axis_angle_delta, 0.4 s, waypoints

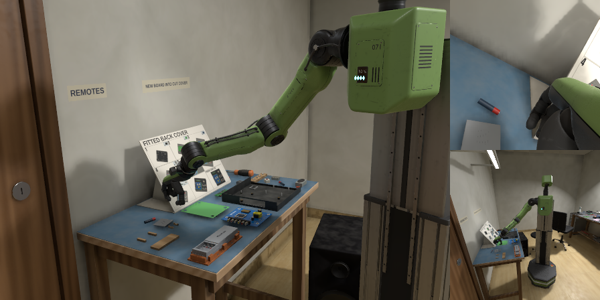R 416 -553 70, 0 -6 -100, 15 -99 5, 22, tips 16 18 107, 17 67 108, 6 44 74, -10 40 66. Base. Camera 945 590 534, -54 -81 -22, -83 56 -3

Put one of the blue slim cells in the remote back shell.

position: 5.8 -5.2 -0.6; rotation: 0.84 -0.12 0.54 3.0; gripper: 0.8; thumb: 0.1 1.0 -0.2; index: 0.1 -0.7 -0.2; middle: 0.0 0.0 -0.1; ring: 0.0 0.1 -0.1
base: 0.0 0.0 0.0
